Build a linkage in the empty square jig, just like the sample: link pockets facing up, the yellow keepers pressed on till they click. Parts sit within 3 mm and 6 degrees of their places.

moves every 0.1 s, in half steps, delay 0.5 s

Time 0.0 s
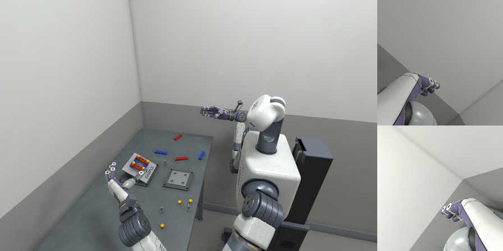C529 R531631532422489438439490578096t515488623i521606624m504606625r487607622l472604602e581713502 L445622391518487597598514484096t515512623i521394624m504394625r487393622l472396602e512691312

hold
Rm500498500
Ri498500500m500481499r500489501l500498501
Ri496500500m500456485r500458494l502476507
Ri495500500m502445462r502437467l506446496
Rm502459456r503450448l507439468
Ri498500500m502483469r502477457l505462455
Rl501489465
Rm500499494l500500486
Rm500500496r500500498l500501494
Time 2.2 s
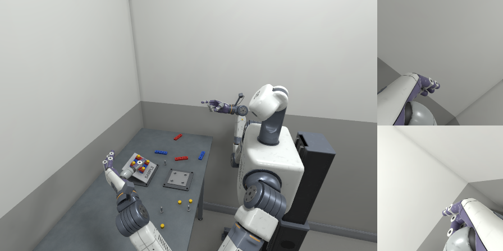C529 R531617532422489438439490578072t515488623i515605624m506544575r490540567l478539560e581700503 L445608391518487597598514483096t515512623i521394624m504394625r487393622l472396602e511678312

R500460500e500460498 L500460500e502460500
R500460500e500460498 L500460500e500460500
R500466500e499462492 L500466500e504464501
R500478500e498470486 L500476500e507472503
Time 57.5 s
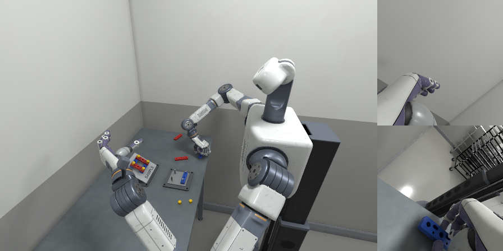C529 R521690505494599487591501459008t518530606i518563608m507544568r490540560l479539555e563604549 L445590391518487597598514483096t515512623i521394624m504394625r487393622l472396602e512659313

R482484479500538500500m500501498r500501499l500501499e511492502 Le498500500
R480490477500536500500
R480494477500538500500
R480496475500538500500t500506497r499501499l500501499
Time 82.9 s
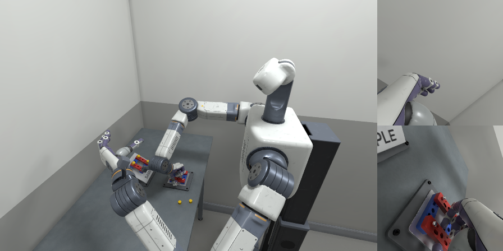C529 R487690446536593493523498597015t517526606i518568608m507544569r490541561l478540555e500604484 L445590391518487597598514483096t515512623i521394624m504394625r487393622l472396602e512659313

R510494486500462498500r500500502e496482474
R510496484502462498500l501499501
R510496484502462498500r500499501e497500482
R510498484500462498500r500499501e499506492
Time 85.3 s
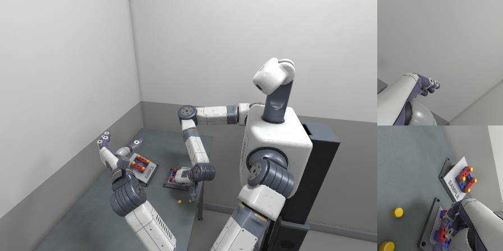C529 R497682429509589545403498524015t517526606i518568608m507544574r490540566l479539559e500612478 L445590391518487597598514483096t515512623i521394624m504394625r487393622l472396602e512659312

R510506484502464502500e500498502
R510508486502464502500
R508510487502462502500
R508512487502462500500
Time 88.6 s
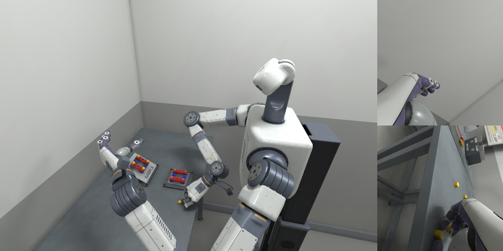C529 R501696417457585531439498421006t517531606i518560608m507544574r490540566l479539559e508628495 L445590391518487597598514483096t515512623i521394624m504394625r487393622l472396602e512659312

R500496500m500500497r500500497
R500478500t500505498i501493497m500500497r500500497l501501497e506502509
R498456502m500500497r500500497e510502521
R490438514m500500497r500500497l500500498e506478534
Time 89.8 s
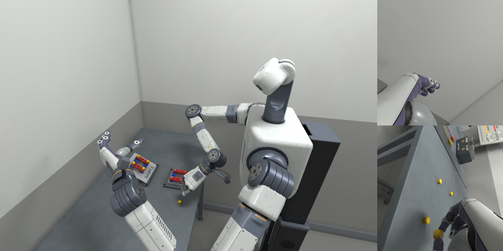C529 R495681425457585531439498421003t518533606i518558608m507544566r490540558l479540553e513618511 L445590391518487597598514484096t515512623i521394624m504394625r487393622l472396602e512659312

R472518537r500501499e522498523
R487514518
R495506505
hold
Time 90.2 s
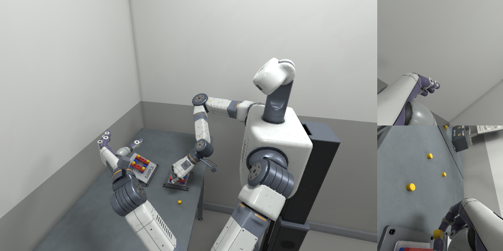C529 R480681444457585531439498421004t518533606i518558608m507545563r490541557l478541552e523610526 L445590391518487597598514484096t515512623i521394624m504394625r487393622l472396602e512659312

hold
hold
hold
R500502500
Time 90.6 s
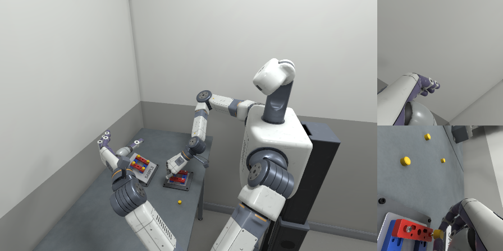C529 R476684449457585531439498421004t518533606i518558608m507545563r490542556l478541551e526610529 L445590391518487597598514483096t515512623i521394624m504394625r487393622l472396602e512659312

R498504500498498502500
R498508500
R500512502500500500500
R500510500
R500508500
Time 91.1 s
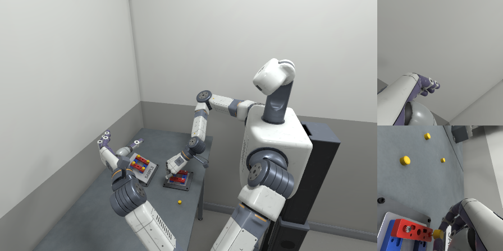C529 R476684449457585531439497421004t518533606i518558608m507545563r490542556l478541551e526610529 L445590391518487597598514483096t515512623i521394624m504394625r487393622l472396602e512659312

hold
hold
hold
Rt500502499i501496499
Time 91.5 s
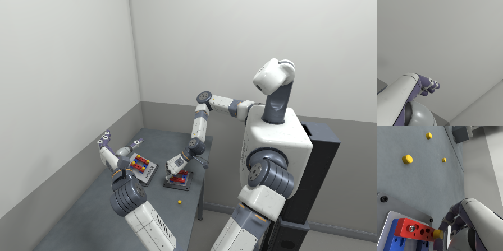C529 R476686449456585530439497421004t518533606i518558608m507545563r490542556l478541551e526612529 L445590391518487597598514483096t515512623i521394624m504394625r487393622l472396602e512659312

Rt500500499i500499500
Rt500498500i500502499
Rt500495501i499504499
Rt499493500i499508499m500499503r500499502l500499501
R500502500t499493500m500499507r500497503l500499504
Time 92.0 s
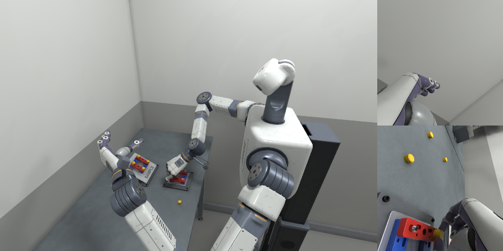C529 R476686449456585530439497421004t518533606i518559608m507545563r490542556l478541551e526612529 L445590391518487597598514483096t515512623i521394624m504394625r487393622l472396602e512659312

Rt500498500m500498507r500499506l500499503
Rt500501500i500501500m500500506r500499504l501499505
R500492500m500500505r500500503l501499504
R500482498r500500502l501499504
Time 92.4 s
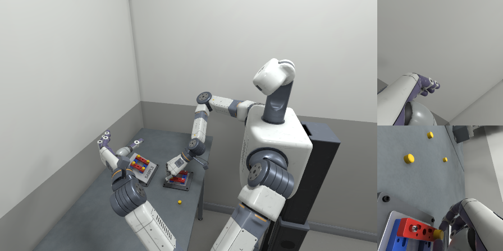C529 R476686449456585530439497421011t518528607i518563608m507545563r490542557l478541551e526612529 L445590391518487597598514483096t515512623i521394624m504394625r487393622l472396602e512659312

R497478494502500502500r500500502l500500502
R492482487503500504500r500500502
R489492482503500506500r500500502l500500501
R489504482505502505500r500500502
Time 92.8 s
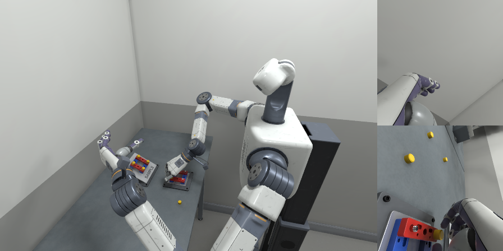C529 R476686449456585530439497421014t517526606i517568608m507543572r490540562l479539557e527612529 L445590391518487597598514483096t515512623i521394624m504394625r487393622l472396602e512659312

R491510485503500504500e482508479
R497512494e492504489
R502518500
R507526503
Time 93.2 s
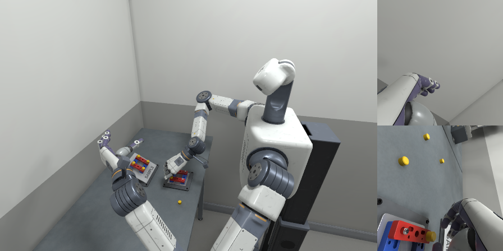C529 R475682447455584531439497421014t517527606i517568608m507543574r490540564l478539559e524611527 L445590391518487597598514483096t515512623i521394624m504394625r487393622l472396602e512659312

R507528503
R503526504t505498503
Rt507497503
Rt509496505
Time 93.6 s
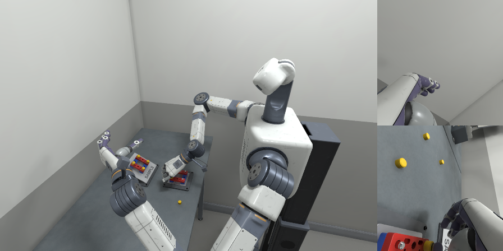C529 R473684445453582533439496421013t516527606i517568608m507543574r490540566l479539560e522612524 L445590391518487597598514483096t515512623i521394624m504394625r487393622l472396602e512659312

Rt510496505
R497510505t511495506
R494492503t512495505
R493478497t512495505
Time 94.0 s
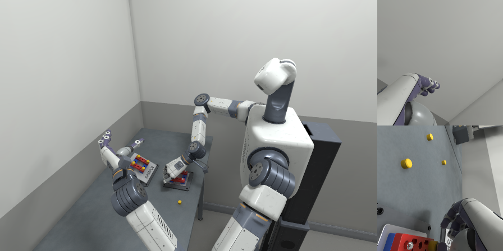C529 R474685444452582533439497421011t511529603i517568608m507543574r490540566l479539560e522613524 L446589391518487597598514484096t515512623i521394624m504394625r487393622l472396602e512659312

R500470490t509496503
R515468469500492502500t503498501e486478490
R531478442500478500500t495502498e478486475
R540496422500468498500t492503498e472498466
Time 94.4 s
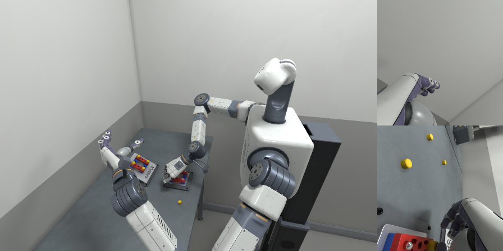C529 R474684445453582533439497421012t515528605i517568608m507543574r490540566l479539560e522612524 L446589391518487597598514483096t515512623i521394624m504394625r487393622l472396602e512659312

R541508416498466498500e469504463
R538524423498466498500e473518462
R533542432499466496500t499501499e478528463
R530550446499468496500e485530470
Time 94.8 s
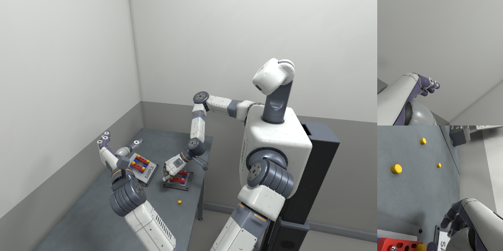C529 R477678438451582529445497416017t524524608i517568608m507543574r490540566l479539560e519609522 L446589391518487597598514483096t515512623i521394624m504394625r487393622l472396602e512659312

R520546462498476498500e492530479
R512534476498484500500
R506516489
hold
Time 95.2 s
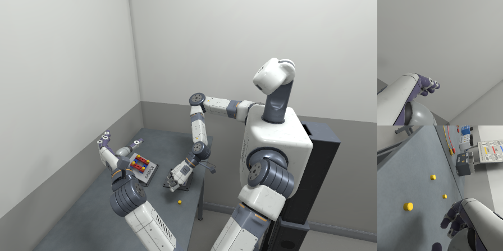C529 R485684420447583515468497405014t517526607i517568608m507543574r490540566l479539560e513612513 L445590391518487597598514483096t515512623i521394624m504394625r487393622l472396602e512659312

hold
hold
R498514502500500498500
R498526502
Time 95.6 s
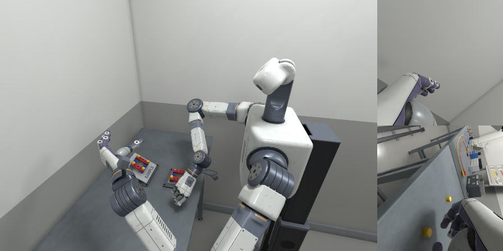C529 R488691414445583508481497402013t517527606i517568608m507543574r490540566l479539560e512617510 L445590391518487597598514483096t515512623i521394624m504394625r487393622l472396602e512659312

R500524502
R502516500
R500510500
hold
hold
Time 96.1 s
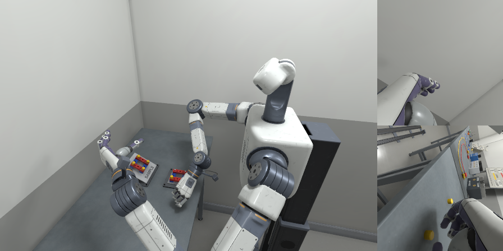C529 R487693414446584508481497402013t517527606i517568608m507543574r490540566l479539560e512619510 L445590391518487597598514483096t515512623i521394624m504394625r487393622l472396602e512659312

hold
Rt500504500i500495500
hold
Rt500504500i500495500
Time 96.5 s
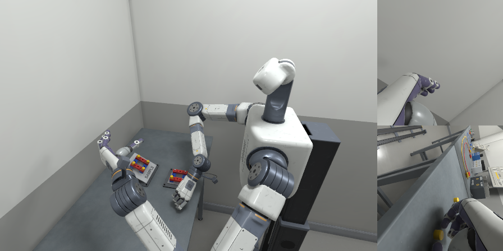C529 R488696414446584508481497402013t517527606i517568608m507543574r490540566l479539560e513621510 L445590391518487597598514483096t515512623i521394624m504394625r487393622l472396602e512659312

Ri500495500
Rt500502500i501495500
Rt500498500i501495500
Rt500499499i500499499
Rt500502498i500498498m500500499r500501499l500500499
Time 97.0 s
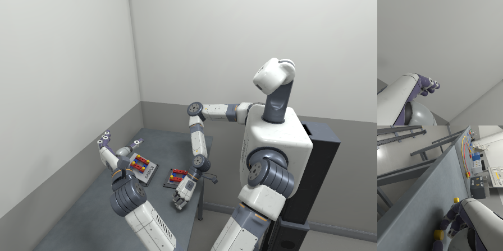C529 R488696414446584508481497402008t517531606i518563608m507543574r490540566l479539560e513621510 L445590391518487597598514483096t515512623i521394624m504394625r487393622l472396602e512659312

Rt501506497i501497497m500500497r500500497l501500497
Ri501496498
R500488500t501505499i501494498m500500497r500500497l501501497
R500468500m500500497r500500497l501500497
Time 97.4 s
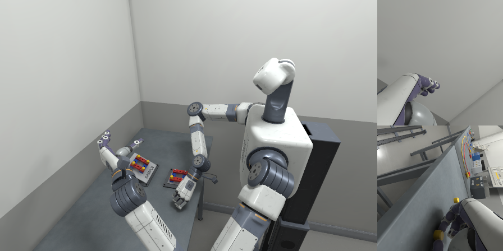C529 R488696414446584508481497402006t517530606i518559608m507543574r490540566l479539560e513621510 L445590391518487597598514483096t515512623i521394624m504394625r487393622l472396602e512659312

R499448508500506500500m500500497r500500497l500500498
R495432521500514500500t500505498m500500497r500500497l500500498e500450514
R492440546500520500500m500500497r500501497l500500498e511446529
R486464573500522500500e533466551
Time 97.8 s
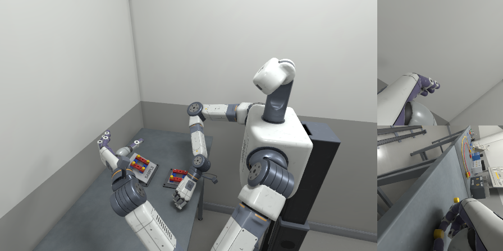C529 R488695414446584508481497402003t518533605i519559607m507544571r490540563l479539557e513620510 L445590391518487597598514483096t515512623i521394624m504394625r487393622l472396602e512659312

R483484592500524500500i501493497m500500497r500501498l500501498e549484565
R482496598500524500500e555490564
R482500598502524500500
R482500596502524500500m500501499r499501499l500501499
